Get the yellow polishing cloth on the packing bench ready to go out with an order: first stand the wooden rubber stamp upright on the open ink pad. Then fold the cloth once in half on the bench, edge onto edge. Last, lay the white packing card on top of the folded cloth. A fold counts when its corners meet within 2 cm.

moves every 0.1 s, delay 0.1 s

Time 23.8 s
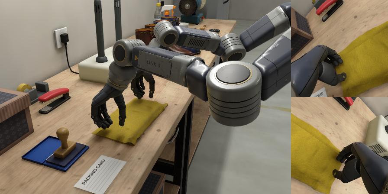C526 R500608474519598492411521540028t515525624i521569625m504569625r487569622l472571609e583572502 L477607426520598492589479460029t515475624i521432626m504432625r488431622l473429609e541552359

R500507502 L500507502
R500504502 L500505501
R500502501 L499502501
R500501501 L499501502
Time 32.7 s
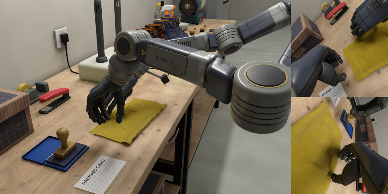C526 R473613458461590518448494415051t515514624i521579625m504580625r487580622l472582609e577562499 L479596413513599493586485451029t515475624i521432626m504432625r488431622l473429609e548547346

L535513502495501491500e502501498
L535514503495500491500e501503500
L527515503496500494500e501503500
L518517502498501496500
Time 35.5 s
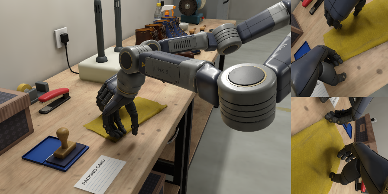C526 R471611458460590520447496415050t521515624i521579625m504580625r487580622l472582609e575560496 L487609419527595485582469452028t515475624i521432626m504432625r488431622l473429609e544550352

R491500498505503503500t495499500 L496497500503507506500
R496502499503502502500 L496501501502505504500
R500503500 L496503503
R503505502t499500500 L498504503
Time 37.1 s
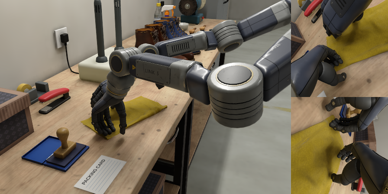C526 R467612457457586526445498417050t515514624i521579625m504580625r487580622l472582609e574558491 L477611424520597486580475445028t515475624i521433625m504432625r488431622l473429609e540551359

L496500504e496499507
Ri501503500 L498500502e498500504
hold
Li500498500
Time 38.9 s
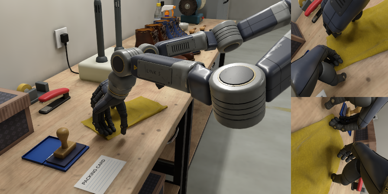C526 R467612457457586526444498417051t515514624i521580625m504580625r487580622l472582609e574558491 L480611422520597486580476445029t515475624i521431626m504432625r488431622l473429609e542552357

L516501497
L515501500
L513501502e503499496
L508501502
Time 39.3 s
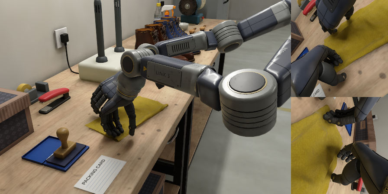C526 R467612457457586526445498417050t515514624i521579626m504580625r487580622l472582609e574558491 L486611421520597486580476445029t515475624i521431626m504432625r488431622l473429609e545553352

hold
Ri501504500 Li500499500
hold
L501500501
R502498500 L497494502i500499500
R502494500 L491488504499499501500
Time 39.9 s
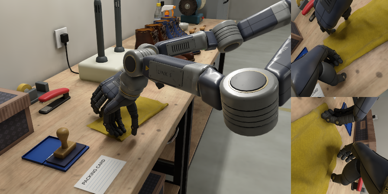C526 R467612457458587527445498417051t515514624i522581626m504580625r487580622l472582609e574557491 L486611422520597486580476445029t515475624i521431626m504432625r488431622l473429609e545552352

R501492498500499500500i500502500 L479488505498499502500i500501500
R502493496499497501500i499498500 L468492506497498502500
R502497494498497501500i499497500 L464496505497498502500e481491528
R502500495498497501500 L466499505498498502500e484492527
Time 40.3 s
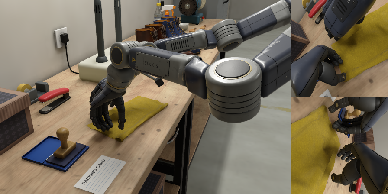C526 R466610455456587525447497415052t515514624i522582626m504580625r487580622l472582609e574557491 L475607424518597483582475448029t515475624i521432626m504432625r488431622l473429609e540549358

R502502497 L473500504e488495523
R503505500 L481502504499499501500
R503504500 L486504504
R503504501 L490506505
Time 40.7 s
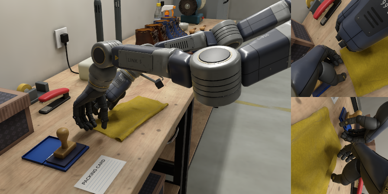C526 R466612454455587523449496414051t515514624i521580626m504580625r487580622l472582609e574557489 L463608425518597482583475450028t515475624i521432626m504432625r488431622l473429609e535547368

L496504503
hold
hold
Ri500499499 L499502501
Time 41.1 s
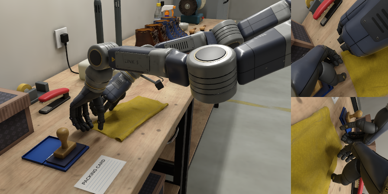C526 R466613454455586522449495414051t515514624i521580626m504580625r487580622l472582609e574557489 L461610426517597482583476450028t515475624i521432626m504432625r488431622l473429609e533547372

L497504502
L499504502
Rt501500500 L501503501
L501501501
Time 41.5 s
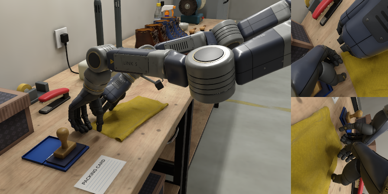C526 R466613454455587523449496414050t514514624i521579625m504580625r487580622l472582609e574557488 L460612427517597482583476450028t515475624i521432625m504432625r488431622l473429609e533548374

Ri500500501 L501501501
L500501501
L499501502i500498500
Ri501501500 L497501503
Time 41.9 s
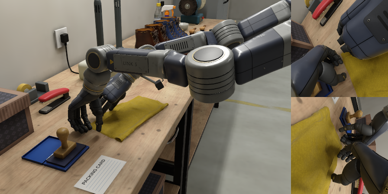C526 R466613454455586523449496414050t515514624i521579625m504580625r487580622l472582609e574557488 L459612427517597482583476450027t515475624i521434625m504432625r488431622l473429609e533548374

L496500504i500496501
L496500504i501495501
Rt501499500 L496500504i501494501
R503501501 L497500503
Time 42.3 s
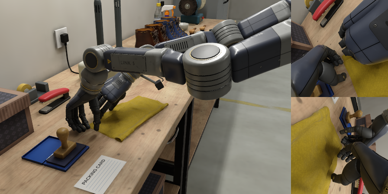C526 R466613454455586522449496414050t515514624i521579625m504580625r487580622l472582609e574557488 L457612428517597482583476450027t515475624i521435625m504432625r488431622l473429609e532548377

L499500502i500493502
hold
Li500493502
hold
Li500493501
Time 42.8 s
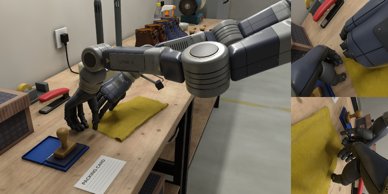C526 R466613454455586523449496414051t515514624i521579625m504580625r487580622l472582609e574557488 L457612429517597482583476450028t515475624i521433625m504432625r488431622l473429609e532548379

Li500492501
L501498500
L503496499
L506495498
Ri500502501 L509495497
L509497497i500504499
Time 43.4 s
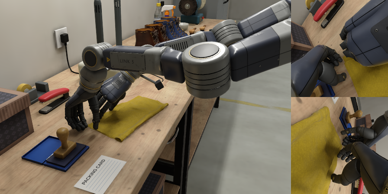C526 R466613454455586522449496414051t515513624i521579625m504580625r487580622l472582609e574557488 L458610429517597482583476450032t515475624i521426626m504432625r488431622l473429609e532547376

L507500497i500506499
L504502499
Rt500501500 L502504500
Ri501502500 L501504501
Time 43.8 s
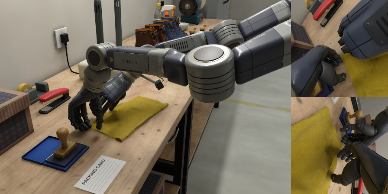C526 R466613454455586522449495414051t515513624i521579626m504580625r487580622l472582609e574557488 L460611427517597482583476450029t515475624i521431625m504432625r488431622l473429609e533548374

L501503501
L501501501
L500501502
Ri501502499 L498501503
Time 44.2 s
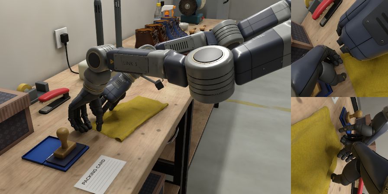C526 R466613454455586522449495414051t515514624i521580626m504580625r487580622l472582609e574557488 L460612428517597482583476450028t515475624i521433625m504432625r488431622l473429609e533549375

L496501504
L495500504i500496501
L496500504i500495501
L497500504i500494502
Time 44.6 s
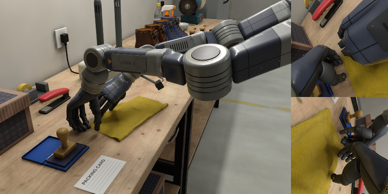C526 R466613454455586523449496414051t515514624i521581625m504580625r487580622l472582609e574557488 L457612429517597482583476450027t515475624i521435625m504432625r488431622l473429609e532548378

Rt500500501i500500501 L498500503
Li500494502
Li500493501
hold
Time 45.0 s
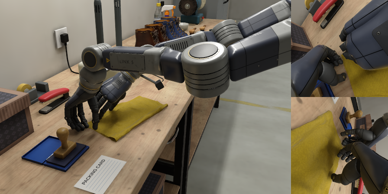C526 R466613454455586523449496414051t515514625i521580626m504580625r487580622l472582609e574557488 L456612430517597482583476450027t515475624i521434625m504432625r488431622l473429609e532548380

Rt501500500i500499500 Li501493501
R502500502t501504499i500496500m500496500r500496500l500496500 Li501493501
R503492501t501511499i500488500m500489500r500489500l500489500 L500498500
R504482501t501514498i500492499m500497500r500495500l500495500 L500494500
R509479503500502500500t502528493i499486497m500493499r500495500l500495500 L502490500i500495501e498493500
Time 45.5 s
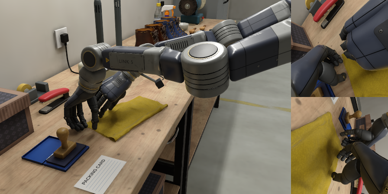C526 R466609454455587523449496414034t516523624i521571626m504572625r487572622l472574609e574557491 L456611429517597482583476450031t515475624i522428626m504432625r488431622l473429609e532548380

R515483505499505499500t503537486i499481494m500490497r500496500l500495500 L504486499i500501500e498490497
R517489506497510498500t499496502i500499501m500496501r500496500l500496500e505506522 L506486497i499504499e500494494
R516493505495514497500t499490504i500503502m500500501 L509488497500501500500i499505499
R514496505494516496500t498477507i501509503m500503502 L513489496501502500500
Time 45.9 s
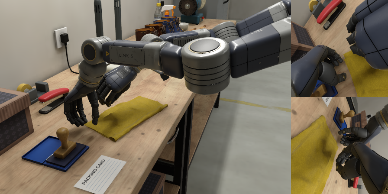C526 R472604456460588525439495421008t516542620i520562624m504567624r487569622l472571609e576560499 L457606429517597481583476450030t515475624i521429626m504432625r488431622l473429609e531545377

R513496504494517495500t499489502 L516490495502503499500i500502500
R514496505495517495500 L519490495502504498500
R514496505495517496500 L521488495502504498500
R513496506495517496500 L520488495502504499500
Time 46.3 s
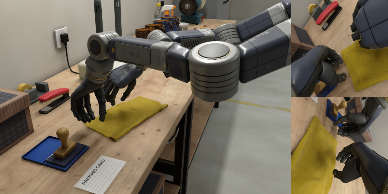C526 R478603458474593526419493442028t515526624i521568625m504569626r487568622l472571609e578563503 L465601426518597483580476445029t515475624i521432626m504432625r488431622l473429609e535545367

R513496506495517496500 L518490496502504499500
R514496506495517496500 L516492497501503498500e504497490
R514497506494517496500 L513493497501503499500
R513496506494517496500 L510494498
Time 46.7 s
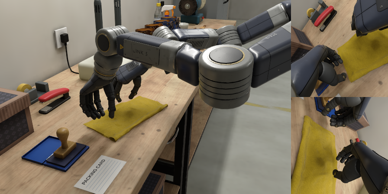C526 R484602460486596523406495466028t515526624i521569625m504569626r487568622l472571609e579565504 L472598424518597485576476440028t515475624i521432626m504432625r488431622l473429609e537544361

R513496505495516495500 L507496499500501499500
R514496505495516495500 L504498500
R513496506495517496500
R513497506495517496500e499497499
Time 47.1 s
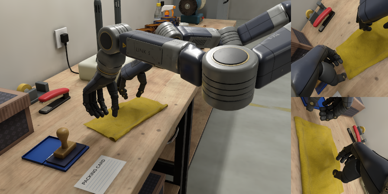C526 R489600462497598518401499488028t515526624i521569625m504569626r487568622l472571609e579565504 L473597424519597485575476439028t515475624i521432626m504432625r488431622l473429609e538544360

R514497506495516496500
R514496507495516496500
R514496506495517495500
R514497506495517495500
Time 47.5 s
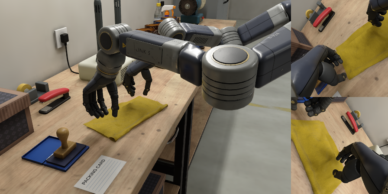C526 R495599465506599509401505514028t515526624i521569625m504569626r487568622l472571609e579565504 L473597424519597485575475439028t515475624i521432626m504432625r488431622l473429609e538544360

R513496506495516496500
R514497506495516496500
R514497507495517496500
R514497507495517496500
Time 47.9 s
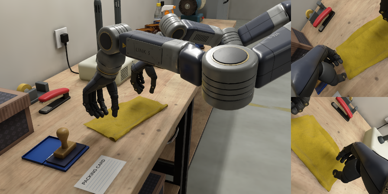C526 R501598467514599499408513538028t515526624i521569625m504569626r487568622l472571609e580566503 L473597424519597485575475439028t515475624i521432626m504432625r488431622l473429609e538544360

R514496506495516496500
R513496506496515496500
R512497506496514496500
R508498504497509497500
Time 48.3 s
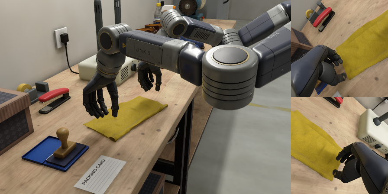C526 R507597469518597486423523559028t515526624i521569625m504569626r487568622l472571609e580567502 L473597424519597485575475439028t515475624i521432626m504432625r488431622l473429609e538544360

hold
hold
hold
R502507500 L503506501
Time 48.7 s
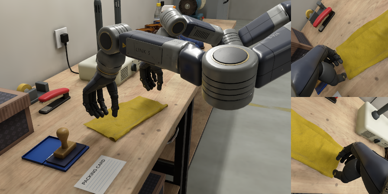C526 R508597469519597485425524561028t515526624i521569625m504569626r487568622l472571609e580567502 L473597424519597485575475439028t515475624i521432626m504432625r488431622l473429609e538544360

R502516501 L504514502
R501522501e504506503 L504521503
R501524501 L504524504
R501521501 L504520503
